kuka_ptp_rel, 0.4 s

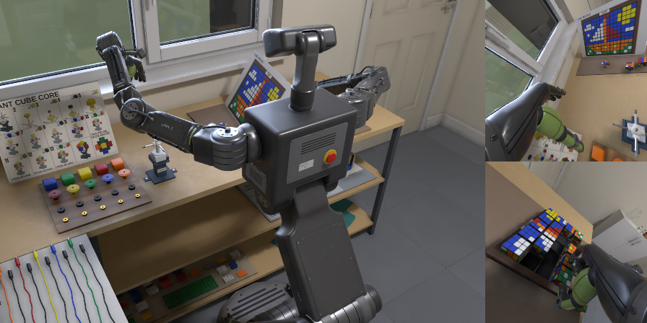R joints 83 63 -112 82 54 -78 122, 471 -535 49, 1 -1 -100, 1 -100 1, 30, tips 16 16 107, 16 79 107, 7 43 73, -10 40 64, -21 38 57. L joints 86 28 -43 47 76 -89 -35, 652 253 339, 0 -1 -100, -67 74 -1, 96, tips 15 12 123, 21 -106 124, 4 -106 125, -13 -107 122, -28 -104 102. Torso joints 408. Base. Camera -831 734 1086, 69 -44 -58, -52 -85 3

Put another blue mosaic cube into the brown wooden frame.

R: PTP_REL {A1 7.00, A2 2.44, A3 3.92, A4 6.12, A5 0.68, A6 -8.16, A7 -6.43}
R: GRIP(29.1)
R: SET_little({little_x -0.3, little_y 0.1, little_z 1.9})
